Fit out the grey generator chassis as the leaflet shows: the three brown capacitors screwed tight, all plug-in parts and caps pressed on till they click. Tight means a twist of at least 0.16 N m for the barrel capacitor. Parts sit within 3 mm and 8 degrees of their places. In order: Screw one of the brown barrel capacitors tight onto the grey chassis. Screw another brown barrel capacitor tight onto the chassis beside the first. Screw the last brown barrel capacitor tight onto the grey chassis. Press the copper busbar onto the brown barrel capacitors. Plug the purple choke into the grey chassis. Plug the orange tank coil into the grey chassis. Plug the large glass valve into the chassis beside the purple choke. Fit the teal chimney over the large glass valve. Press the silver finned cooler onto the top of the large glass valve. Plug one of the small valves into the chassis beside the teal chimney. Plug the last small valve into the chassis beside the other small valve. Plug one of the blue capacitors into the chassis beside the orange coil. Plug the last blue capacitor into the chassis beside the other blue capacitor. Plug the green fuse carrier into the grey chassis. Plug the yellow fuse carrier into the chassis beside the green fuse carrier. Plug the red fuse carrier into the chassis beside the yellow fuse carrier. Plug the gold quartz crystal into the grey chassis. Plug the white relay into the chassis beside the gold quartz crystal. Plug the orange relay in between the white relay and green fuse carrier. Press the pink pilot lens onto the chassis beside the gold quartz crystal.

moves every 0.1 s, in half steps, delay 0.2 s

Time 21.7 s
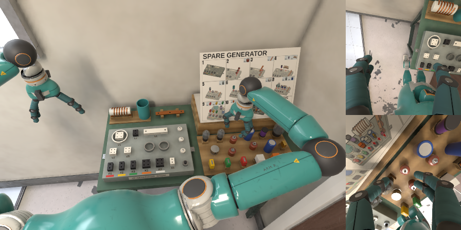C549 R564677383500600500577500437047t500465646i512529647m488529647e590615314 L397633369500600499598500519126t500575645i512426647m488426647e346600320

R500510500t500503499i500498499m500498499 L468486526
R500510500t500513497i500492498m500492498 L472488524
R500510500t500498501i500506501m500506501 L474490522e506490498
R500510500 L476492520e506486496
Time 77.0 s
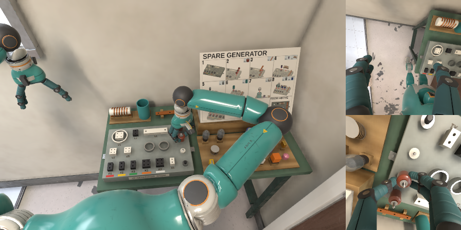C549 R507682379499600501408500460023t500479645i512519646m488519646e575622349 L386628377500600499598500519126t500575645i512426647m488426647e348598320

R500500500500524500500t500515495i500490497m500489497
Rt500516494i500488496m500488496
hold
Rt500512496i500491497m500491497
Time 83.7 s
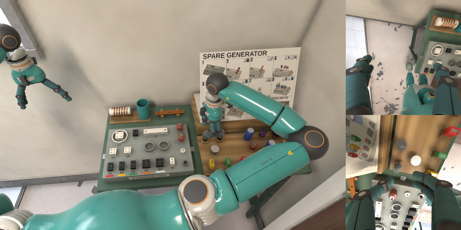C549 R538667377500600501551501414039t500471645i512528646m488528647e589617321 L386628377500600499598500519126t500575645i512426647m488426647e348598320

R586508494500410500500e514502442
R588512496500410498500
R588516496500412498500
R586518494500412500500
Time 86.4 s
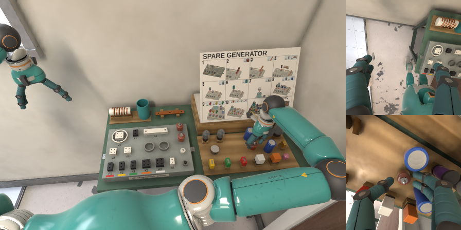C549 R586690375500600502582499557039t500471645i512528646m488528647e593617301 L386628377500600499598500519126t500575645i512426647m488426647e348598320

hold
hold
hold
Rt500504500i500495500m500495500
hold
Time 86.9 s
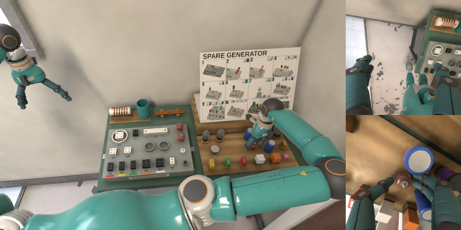C549 R586692375500600502582499557039t500471645i512528646m488528647e593617302 L386628377500600499598500519126t500575645i512426647m488426647e348598320

Rt500504500m500495500
Rt500504500i500495500m500495500
Rt500504500m500496500
Rt500504500
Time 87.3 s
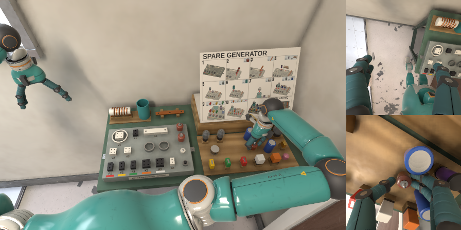C549 R586692375500600502582499557030t500475645i512523646m488523647e593617302 L386628377500600499598500519126t500575645i512426647m488426647e348598320

Rt500505499i500496499m500495499
Rt500515494i500489496m500487495
Rt500520491i500485494m500483493
Rt500518493i500487495m500484494
R500492500i500487496m500484495
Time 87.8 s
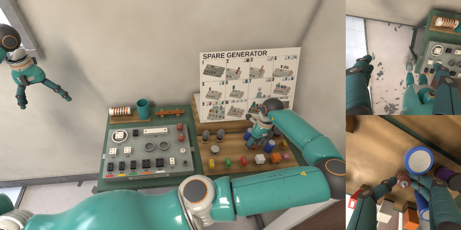C549 R586692375500600502582499557023t500479645i512519646m488520647e593617302 L386628377500600499598500519126t500575645i512426647m488426647e348598320

R500476500e502506496
R502458500e502504492
R502444500t500515494i500489496m500485495e502504492
R488436498500492500500t500517494i500488496e500500496
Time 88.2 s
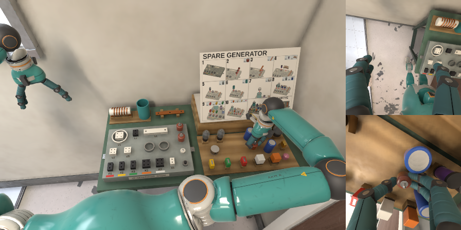C549 R586690375500600502582499557022t500480644i512518646m488520646e593618301 L386628377500600499598500519126t500575645i512426647m488426647e348598320

R466434496498480500500t500518493i500487495m500483494e500498500
R436448492498460500500t500520492i500486495m500482493e500500506
R404470488500440500500t500519492e500502512
R386486484500430500500m500483494e498502522
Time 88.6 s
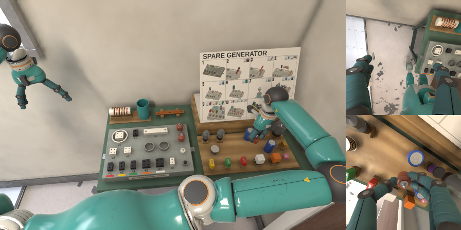C549 R581675374500600502575499566022t500480645i512518646m488520647e593618300 L386628377500600499598500519126t500575645i512426647m488426647e348598320

R382492484498426500500t500518493i500487496e498502536
R380496484498424500500t500517493m500484494
R378498484498424500500
R382502484498426500500t500517494i500488496
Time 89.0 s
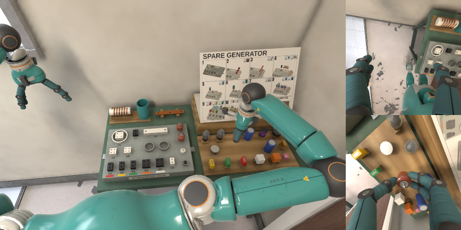C549 R556672371500600502531498595022t500480645i512518646m488520647e593618308 L386628377500600499598500519126t500575645i512426647m488426647e348598320

R388502484498430502500t500516494m500485495
R396502486500434502500
R406502488500440502500t500515494i500489496m500486495
R418502490498448502500i500490496
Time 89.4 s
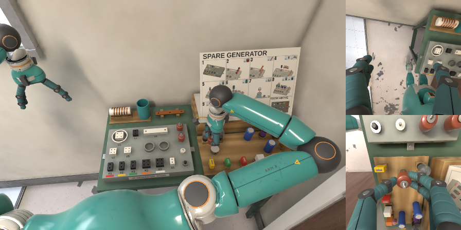C549 R533672368500600501482499598022t500479645i512518646m488520647e590618320 L386628377500600499598500519126t500575645i512426647m488426647e348598320

R428504490498456502500
R440510492500464502500
R456516494500472500500e476496538
R474522496500484500500
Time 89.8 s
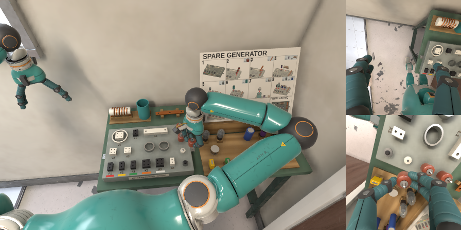C549 R515673365499600500445500583022t500479645i512518646m488520647e583618336 L386628377500600499598500519126t500575645i512426647m488426647e348598320

R488522500
R498518500
hold
hold
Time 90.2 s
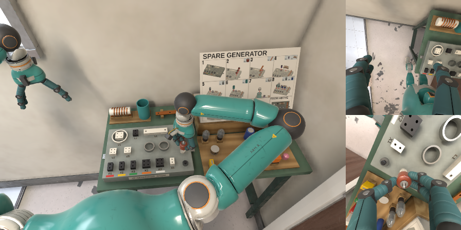C549 R508677365499600500434499575022t500479645i512518646m488520647e579618342 L386628377500600499598500519126t500575645i512426647m488426647e348598320

hold
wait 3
R500502498500498502500
R500506496502498504500
R500510496
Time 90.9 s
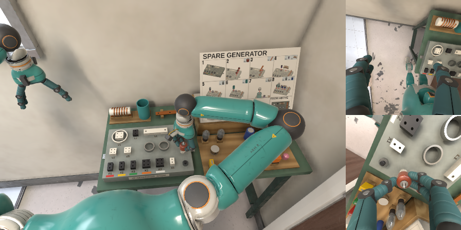C549 R508678365499600500434499575022t500479645i512518646m488520647e579618342 L386628377500600499598500519126t500575645i512426647m488426647e348598320

R500510498
R500510500
R500512500
R500512500
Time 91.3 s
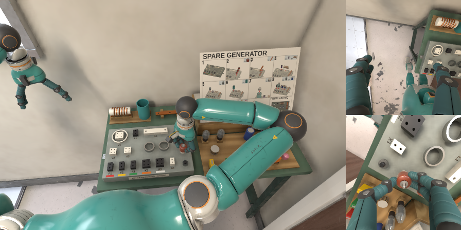C549 R508680364497600501433497574022t500479645i512518646m488520647e580618341 L386628377500600499598500519126t500575645i512426647m488426647e348598320

R500510500t500516494i500489496m500485495
R500500500
Rt500517493i500488496m500484494
R500500500
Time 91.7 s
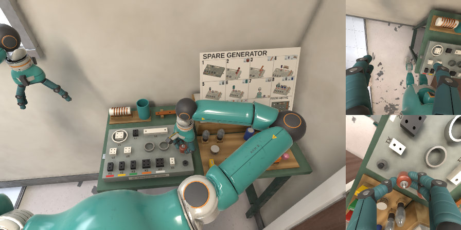C549 R508682364497600501433497574022t500479645i512518646m488519646e580619341 L386628377500600499598500519126t500575645i512426647m488426647e348598320

hold
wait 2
R500502500502548502500
R498504500502594502500
R498504500500608502500
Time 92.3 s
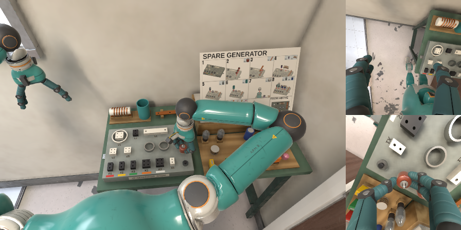C549 R508682364497600501437497577022t500480645i512518646m488519646e580619341 L386628377500600499598500519126t500575645i512426647m488426647e348598320

R500504502498610500500t500518493m500483494
R500504502498610500500e494496506
R500504500500608500500
R500504500500608500500
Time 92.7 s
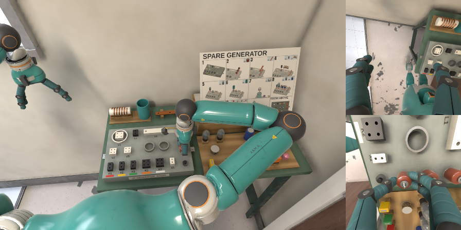C549 R507682364498600503513498599022t500480644i512518646m488520646e579619342 L386628377500600499598500519126t500575645i512426647m488426647e348598320

R500504502498610502500
R500504500498610502500
R500504500498610500500e496494504
R500504500498610500500
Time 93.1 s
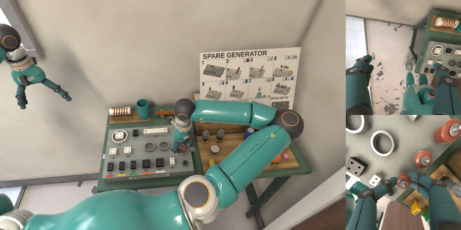C549 R507682365499600502582499558022t500480644i512518646m488520646e579619343 L386628377500600499598500519126t500575645i512426647m488426647e348598320

R500504500498610500500
R502504500498610500500
R502504500500610500500
R500504498500608500500e502492496
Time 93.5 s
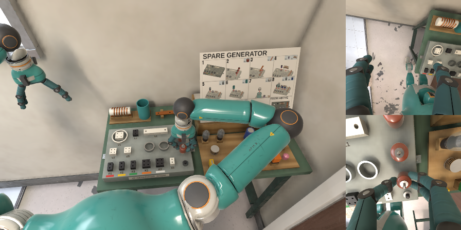C549 R508682365500600501599500489022t500480644i512518646m488520646e578618343 L386628377500600499598500519126t500575645i512426647m488426647e348598320

R500504498498608502500
R500504498498610502500
R500504498498610500500
R500504498498610500500
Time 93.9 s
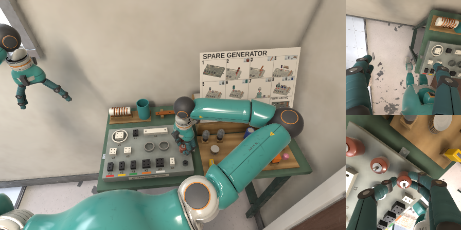C549 R508682365499600499551500414022t500480644i512518646m488520646e579617343 L386628377500600499598500519126t500575645i512426647m488426647e348598320

R500504498500610500500
R500504498500610500500
R500504498500610502500e502494492
R498504498498608502500
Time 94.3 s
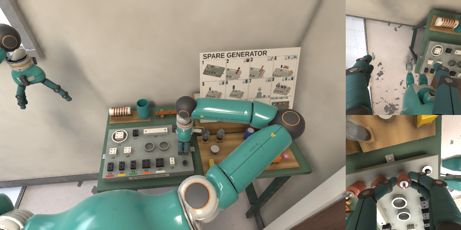C549 R508682365498600499482498402022t500480644i512518646m488520646e579618342 L386628377500600499598500519126t500575645i512426647m488426647e348598320

R498504498498610500500
R498504498498610500500
R498504498500602500500
R498504500500562502500
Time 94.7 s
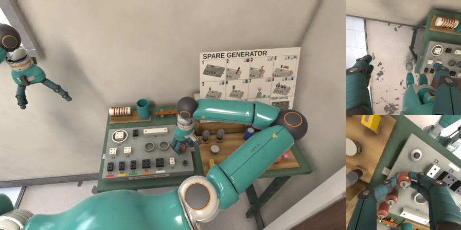C549 R508682364497600499410497456022t500480644i512518646m488519646e580617341 L386628377500600499598500519126t500575645i512426647m488426647e348598320

R500504500500522502500
R500504500500504500500
hold
hold
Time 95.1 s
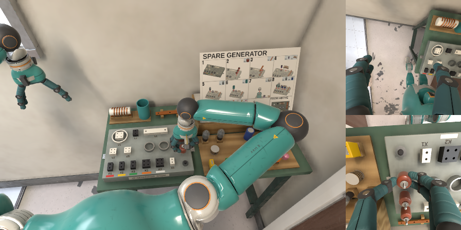C549 R508682364496600501400496492022t500480644i512518646m488520646e580617340 L386628377500600499598500519126t500575645i512426647m488426647e348598320

R498502502498498498500t500513495i500491497m500487495
R498500504498496496500t500504499i500497499m500496499
R500500504500492496500t500499500i500501500m500501500
R500500502502480498500t500498500i500502500m500502500
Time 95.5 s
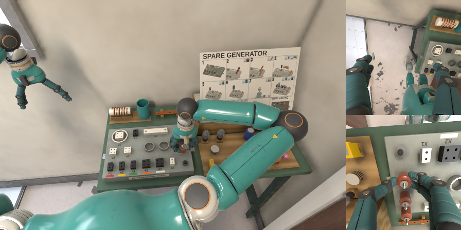C549 R508682364497600500400497492022t500479645i512518646m488519646e579617341 L386628377500600499598500519126t500575645i512426647m488426647e348598320

R500502504502442500500t500498500i500502500m500503500
R500502504500404500500e498494500
R498500502500388500500i500501500
R498498500500386500500t500501500
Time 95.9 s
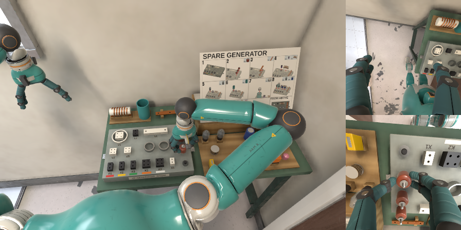C549 R508682365499600500407499462028t500477645i512521646m488522647e579617342 L386628377500600499598500519126t500575645i512426647m488426647e348598320

R500500500500384500500
R498502500500384500500
R498500500500386500500
R498500500500386500500e502498500
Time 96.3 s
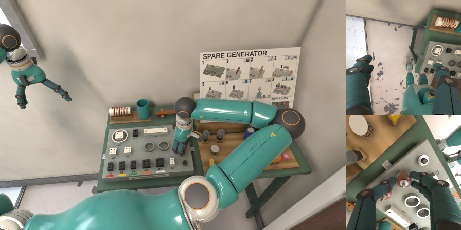C549 R508682365499600500459499409028t500477645i512522646m488523647e579617342 L386628377500600499598500519126t500575645i512426647m488426647e348598320

R498500500500386500500
R498500500502384502500
R500500500500384502500
R500500500500386500500i500498500
